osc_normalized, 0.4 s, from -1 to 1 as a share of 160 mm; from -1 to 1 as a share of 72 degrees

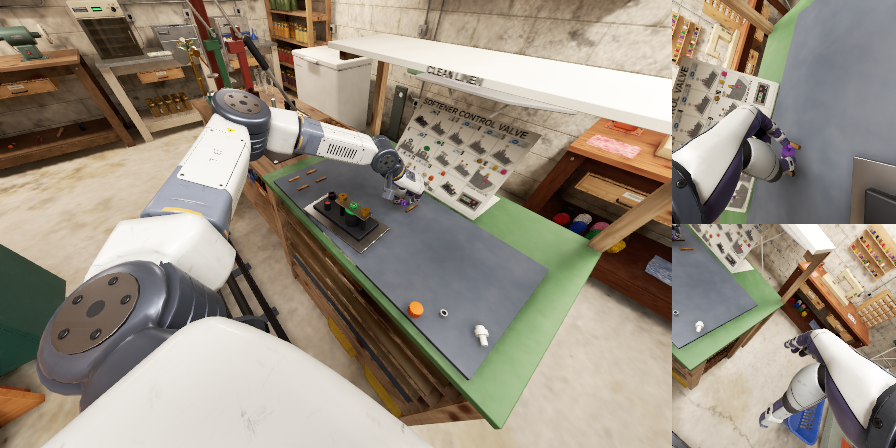R 289 -346 1195, 0 0 -100, 100 0 0, 96, tips 15 -12 123, 21 106 124, 4 106 125, -13 107 122, -28 104 102. L 680 201 923, 26 16 -95, -55 83 0, 6, tips 15 -32 124, 16 -61 126, 6 -44 64, -10 -41 57, -22 -41 52. Base. Head 37 47. Camera 113 48 1402, 54 41 -73, 60 -80 0

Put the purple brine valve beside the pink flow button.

[0.000, 0.000, 0.000, 0.000, 0.000, 0.000, -1.00, 0.000, 0.000, 0.000, 0.000, 0.000, 0.000, 0.000, 0.000, 0.000, 0.000, 0.000, 0.000, 0.000, 0.000, 0.000, -0.182, 0.393, 0.121, -0.202, 0.218, 0.197, 1.00, 0.000, 0.000, 0.000, 0.000, 0.000, 0.000, 0.000, -0.007, -0.004, -0.005, -0.016, -0.009, 0.000, 0.000, 0.000, 0.000, 0.000, 0.000, 0.000, 0.000]
